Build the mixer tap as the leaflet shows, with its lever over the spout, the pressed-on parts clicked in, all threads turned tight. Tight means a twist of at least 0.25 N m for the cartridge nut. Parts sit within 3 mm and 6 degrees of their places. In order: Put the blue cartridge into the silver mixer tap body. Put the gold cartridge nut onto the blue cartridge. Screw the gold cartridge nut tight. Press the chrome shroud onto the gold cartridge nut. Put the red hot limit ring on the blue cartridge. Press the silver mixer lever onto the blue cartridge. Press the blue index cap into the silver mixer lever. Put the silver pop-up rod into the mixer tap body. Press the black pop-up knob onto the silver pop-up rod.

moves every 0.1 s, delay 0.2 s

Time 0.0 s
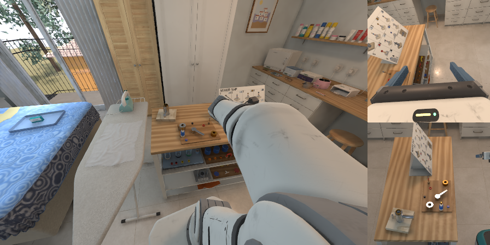C539 R569594354565567535537512408110e520524246

hold
B503500496
B511500485
B522499468
B534499450
R501501502 B543499434
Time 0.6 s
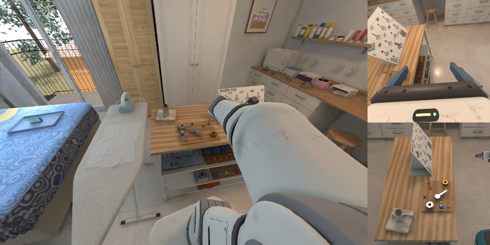C539 R569594354565567536537512408110e521524246

R501500500 B549498419
B553497407
B554496400
B553496397
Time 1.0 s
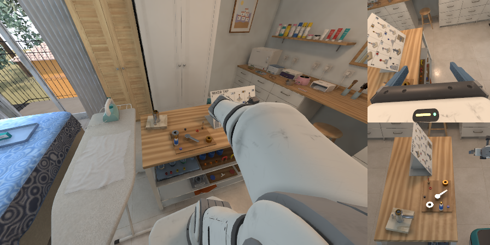C539 R569594354565567535537512408110e521524244

B547496401
B540495410
B530494428
B518493452
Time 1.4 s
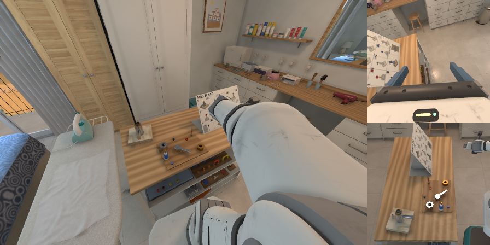C539 R569594354565567535537512408110e522524244

hold
R500499497
R500500500
hold
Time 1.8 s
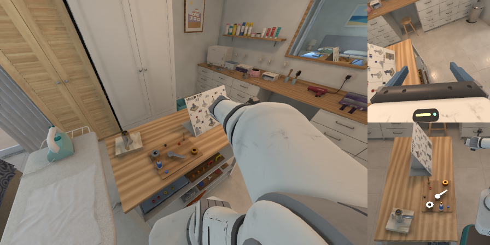C539 R569594354565567535537512408110e520524246

hold
R500500500
hold
hold
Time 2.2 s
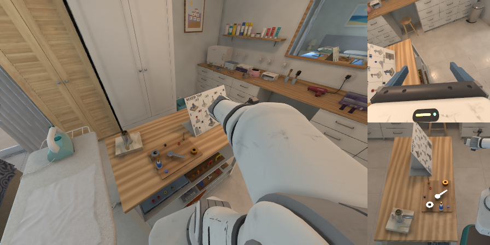C539 R569594354565567535537512408110e520524246

R491500502500497500460 B500500500
R480501505499493500460
R465502507499488500460
R454503511498485500460
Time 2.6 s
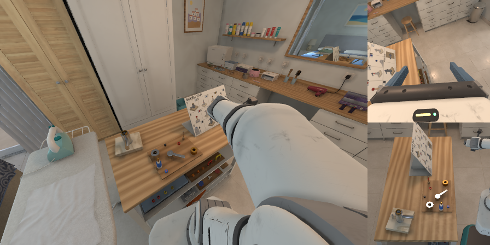C539 R567594354565567537540512409110e521524246

R446505513498482500460
R444507512498481500460
R443511511498480499460
R442513511498480499468
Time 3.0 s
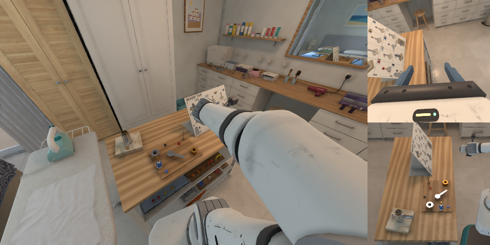C539 R548596358556568548558510419077e528525244

R442516510498481500500
R443518509498481500500
R443521508498481499500
R444523507498481499500
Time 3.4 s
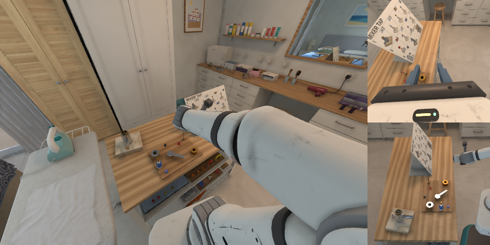C539 R525601362543568559577507437041e535524249

R445526506498481500500
R446528506498481500500
R447530505498482499500
R448531504498482499500
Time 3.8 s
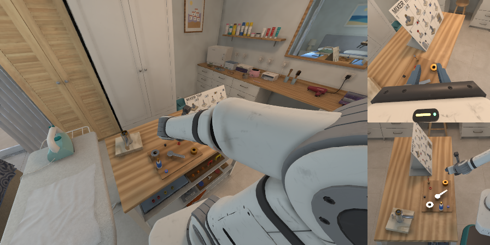C539 R503610365528569567591504458041e534521261

R449532503499482499500
R450533502499483500500
R453534501499484499500
R457532501499485499500
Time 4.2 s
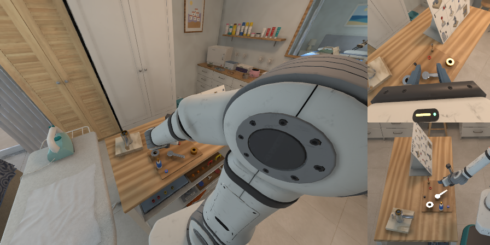C539 R483622366513570571598501481041e525519274

R468524500499489500500
R478516500499492500500
R490508500
hold
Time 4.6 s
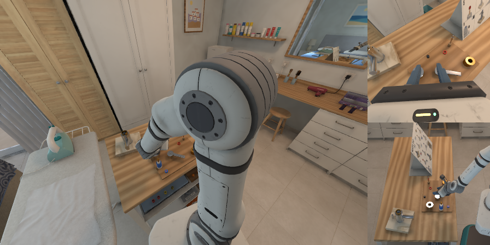C539 R468633366501571571600500498041e513520285

R500500500
hold
hold
R500502498497502501490
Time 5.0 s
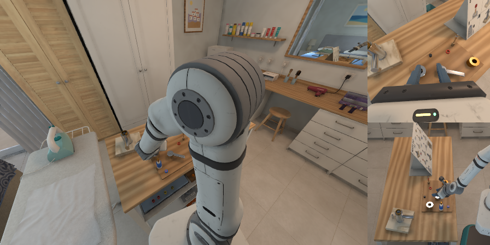C539 R466635366500571571600500501041e510521287

R500504496494504501500
R500506494490506501500
R500508492487508501500
R500509490484509501500
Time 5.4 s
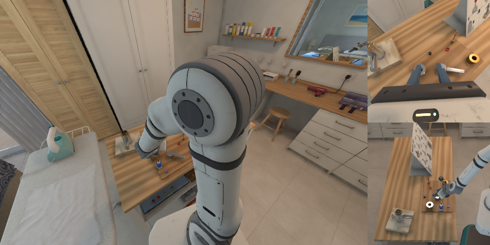C539 R466636365501574567600500498035e510521287

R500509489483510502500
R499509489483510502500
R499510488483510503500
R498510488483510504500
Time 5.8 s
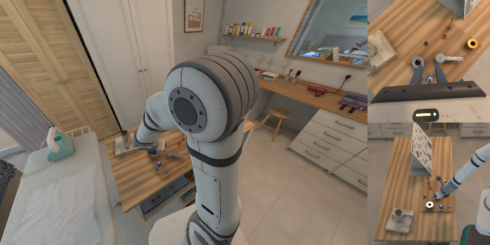C539 R466639361507587549599501485031e509521289

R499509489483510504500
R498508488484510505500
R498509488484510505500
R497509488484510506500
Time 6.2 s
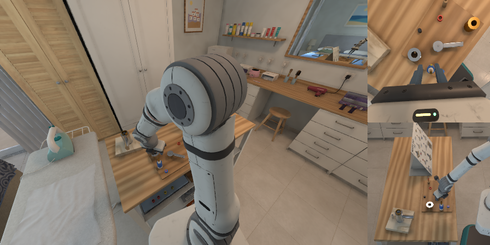C539 R465643357508596526596500471031e507522293

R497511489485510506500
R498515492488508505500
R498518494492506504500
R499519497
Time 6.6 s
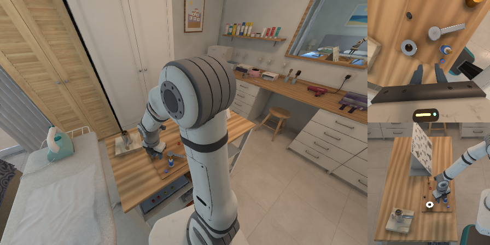C539 R464647352502600505591500459031e505524298

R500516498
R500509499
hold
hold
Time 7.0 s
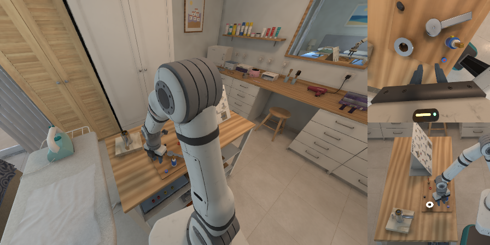C539 R464654351500600500589500455031e502526303

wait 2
R501492500
R501483500
R502470501
R506464502500499500500
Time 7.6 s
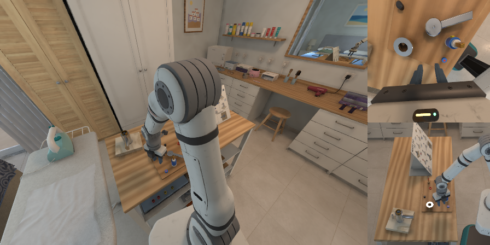C539 R464654351500600500589500455031e502526303

R521467504500496500500
R537477506499494500500
R543485507499494500500
R540489507500494500500
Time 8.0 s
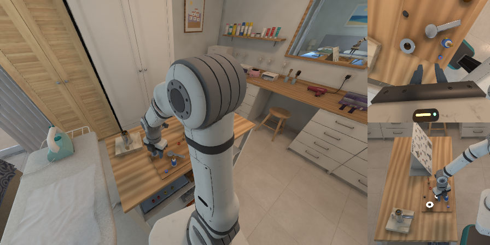C539 R467641352500600500590500457031e510522295

R531493505500495500500
R521496503500496499500
R510498502
hold
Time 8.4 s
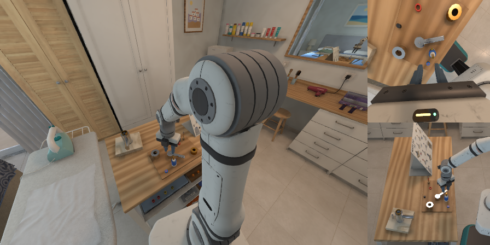C539 R483636355499600500594501465031e517521290

hold
hold
hold
R500507500500503500500
R501515500501506500500
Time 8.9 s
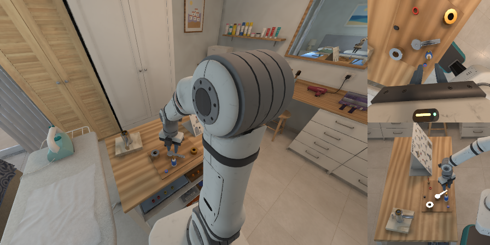C539 R485636355500600500594500466031e517520289

R501526500500509500500
R501531500500509500500
R501532500500507500500
R501527500500504500500
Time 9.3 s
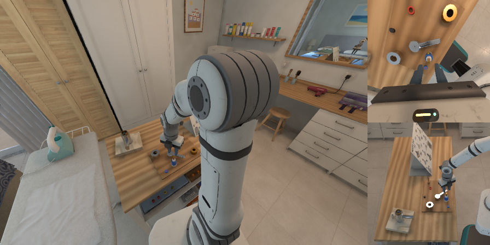C539 R486643355500600500591500458031e516521293

R500520500
R500514500
R500508500
hold
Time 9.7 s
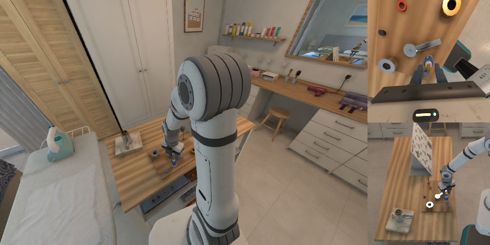C539 R486653355500600499589500454031e512523301

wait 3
R500499500500500500470
hold
hold
R500500500
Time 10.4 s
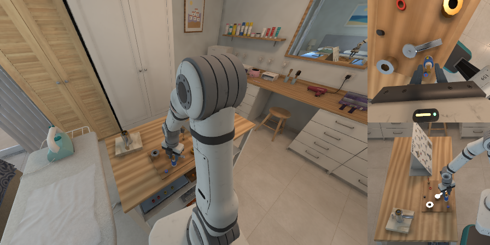C539 R486654355500600500589500454030e511524302

hold
hold
hold
hold
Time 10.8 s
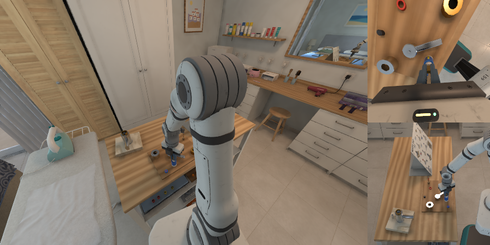C539 R486654355500600500589500454008e511524302

R500495500
R500486500
R495473502501505500500
R486462505501513500500
R475460509500524500500
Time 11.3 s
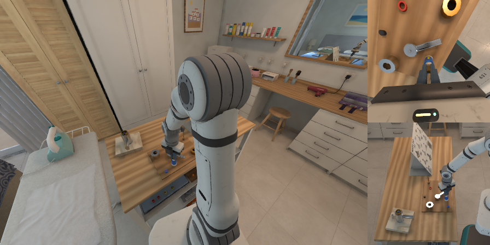C539 R485649355500600500588500452008e513523298

R464465513499534500500
R456472517500541500500
R452475518500543500500
R451478520500543500500
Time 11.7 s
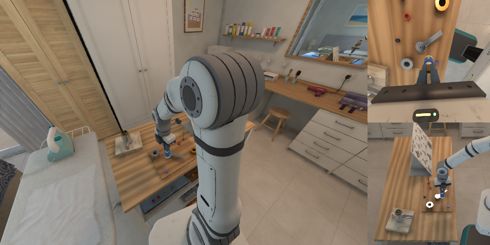C539 R472635360500600500560500420008e511522296

R450480523500542500500
R449484527500541500500
R449487528500540501500
R449490529501538501500
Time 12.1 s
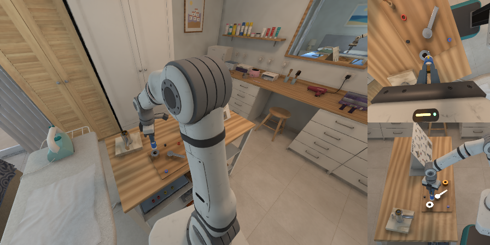C539 R455627368501600500513500401008e505524301

R449492530501536500500
R449493532500535500500
R450495533500534500500
R451495533500533501500
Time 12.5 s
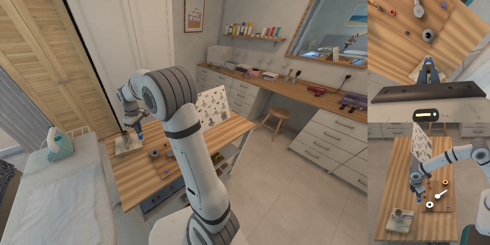C539 R434623379501600500462500407008e493531312

R450496533501532500500
R451497532501531500500
R452498532501529500500
R460497527501525501500
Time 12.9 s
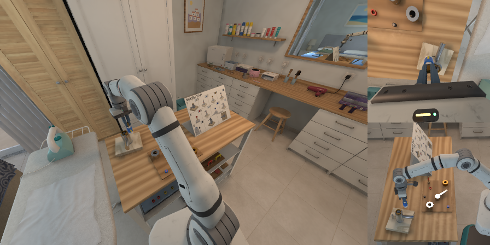C539 R414621392501600500425501434008e478545324

R471498520501518501500
R483498512500511501500
hold
hold
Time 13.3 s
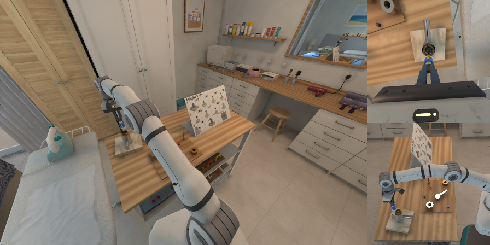C539 R400621402501600500408501460008e466564335

hold
hold
hold
R504501494501499500500
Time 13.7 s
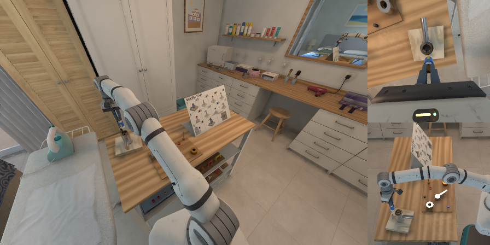C539 R399621403500600500408500462008e464568337

R508503487501498500500
R511504482
R511505482500498500500
R508507488
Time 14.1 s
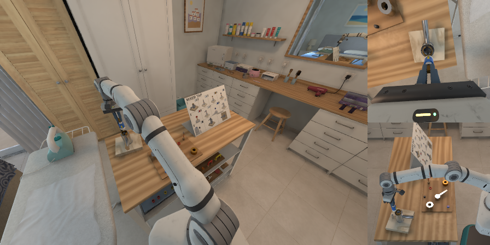C539 R401622400500600501408500460008e466563334

R504507493
R501508498
R500509500
R500512500
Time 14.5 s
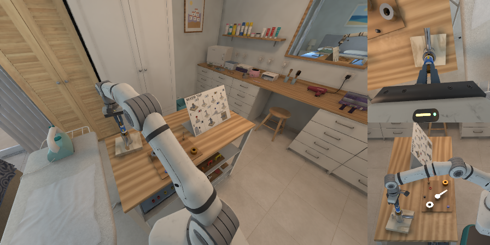C539 R403625395500600501409500459008e469556330

R501516500
R500516500
R501514500
R501508500
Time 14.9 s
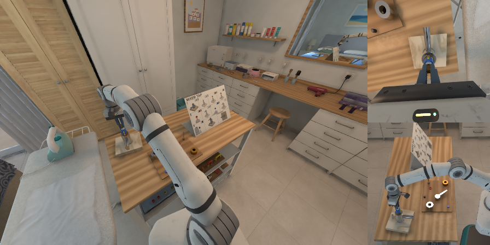C539 R403630395500600500409500459008e469556330

R501503500
hold
hold
R500502500500500499540
R500502500500500499540
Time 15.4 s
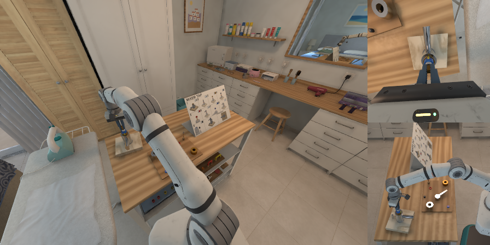C539 R403632395500600501409500459008e468557331

R501502500499500500540
R500500500500500500540
R501499500500500500533
hold
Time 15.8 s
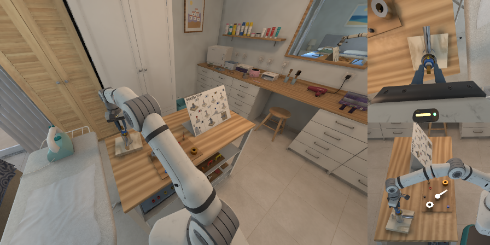C539 R404633395500600500409500459029e468557331

R500500500
hold
hold
hold
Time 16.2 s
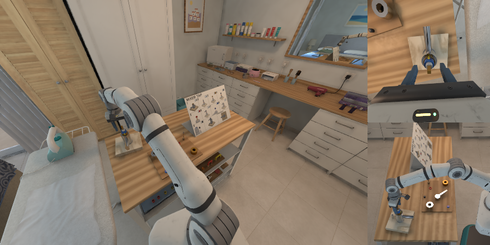C539 R403633395500600500409500459058e468557331

R500494500
R500485500
R506474499500497500500
R516468497500493500500
R530471495500488500500
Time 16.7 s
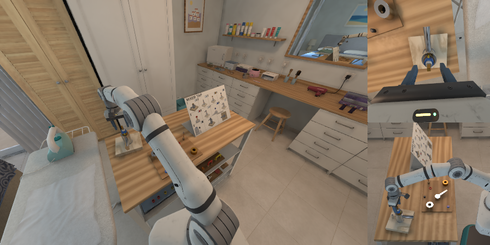C539 R403629395500600500409500459058e468557331

R543484493500484500500
R551497492500481500500
R553502492500480500500
R553502491500480500500
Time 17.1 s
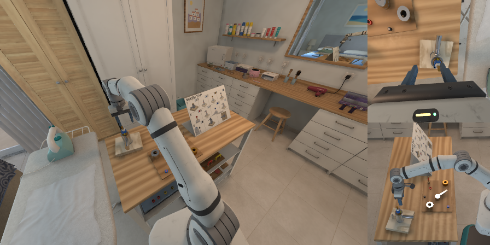C539 R416620393500600500418500443058e476547327

R552503491500480500500
R552505491500479500500
R552508492500479499500
R553510492500480499500
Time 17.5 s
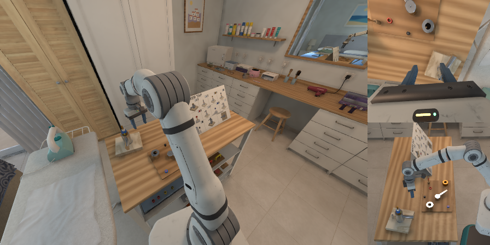C539 R440622390499600501440500420058e493534318

R553513492500480500500
R553515491499480500500
R552517491500479500500
R552519492500479499500
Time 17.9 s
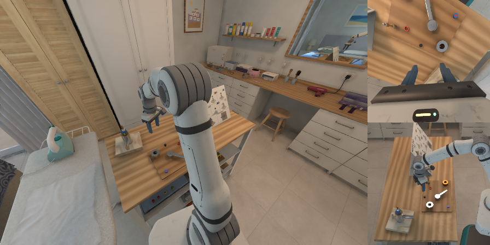C539 R459627387499600501461500408058e500530314

R552520492500479499500
R552522492500480499500
R552523491500480500500
R553524491500480500500
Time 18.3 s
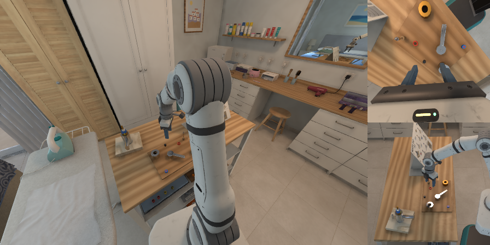C539 R480634384500600500489500401058e509527311

R553525491500479500500
R551526492500480499500
R549526492500480499500
R541522493500483500500
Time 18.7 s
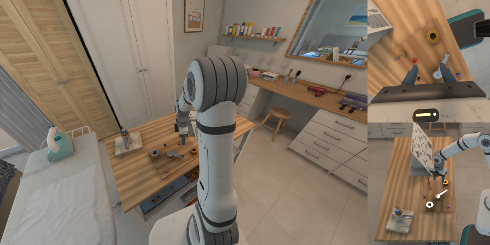C539 R501645380499600500517500402058e515526311

R530516495500488500500
R518509498500493499500
R508504499
hold
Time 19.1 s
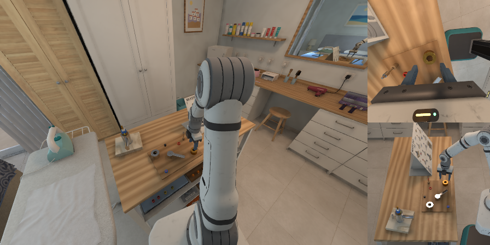C539 R516653378499600500537500407058e521527314

hold
hold
hold
R500510500501499500500
R500521500501498501500
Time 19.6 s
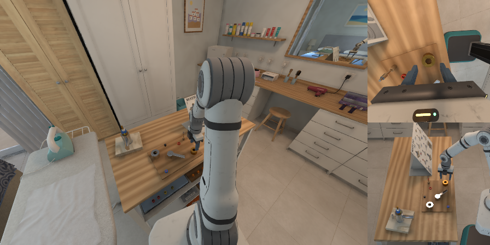C539 R517653378500600500538500408058e521527314

R500530500500497500500
R500531501
R499526500500499500500
R500518499
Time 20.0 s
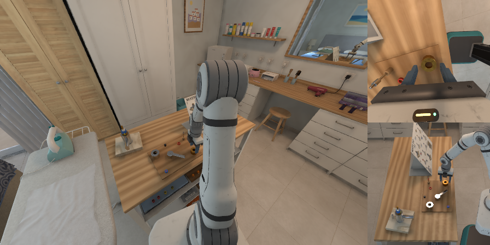C539 R517662378500600500541500409058e521529319

R500509499
hold
hold
hold
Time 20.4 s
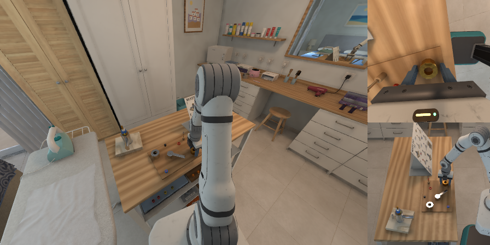C539 R517668378500600500541500409058e520533326

hold
R500500500500500500460
R500500500500500500460
R500500500500500500460
R500500500500500500460
R500500500500500500460
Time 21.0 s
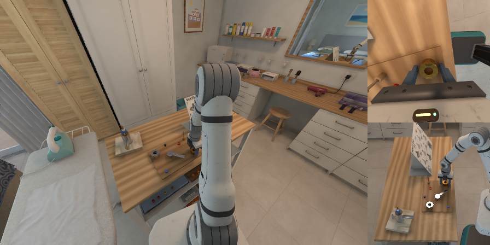C539 R517668378500600500541500409051e520533326

R500500500500500500490
R500494500500500500490
R500485500500500500490
R496472501500498500500
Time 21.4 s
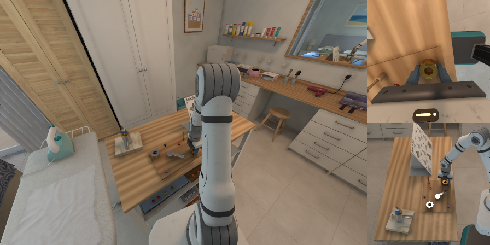C539 R517668378500600500541500409044e520533326

R488460502500494500500
R476455504500489500500
R464457506500484500500
R456461507500481500500
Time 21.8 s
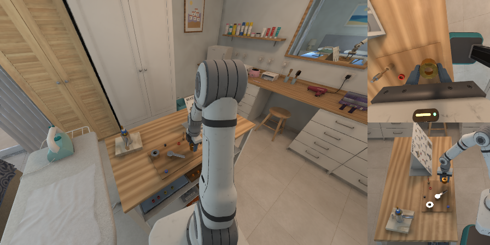C539 R514656379500600500546500411044e520529319

R452463508500480500500
R452463508500480501500
R452464508499479501500
R452465508499479501500
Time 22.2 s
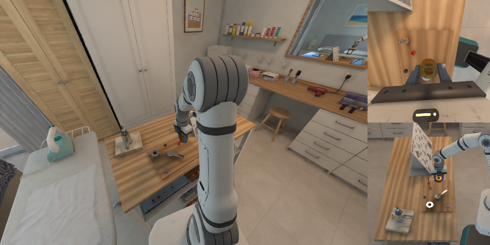C539 R496640381500600501567500426044e516526310

R451466508500479500500
R449469508500478501500
R447472508500477501500
R445477509500476501500
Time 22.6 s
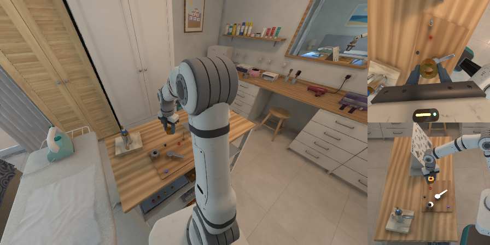C539 R474625385500600500588500452044e509526309

R444480509500476500500
R442486509500475500500
R441491509500475501500
R441496509500474501500
